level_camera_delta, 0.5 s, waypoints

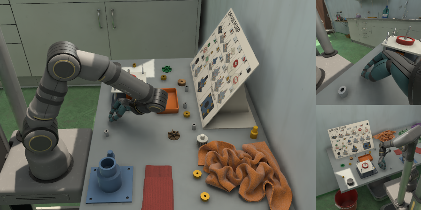R -174 784 888, -67 72 -20, -28 0 96, 1, tips 13 29 104, 13 49 104, 5 37 56. Base. Camera 809, -1 63 77, 100 1 0

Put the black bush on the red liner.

R520491487503534476499t500503500i501497500m500501499 B500500500
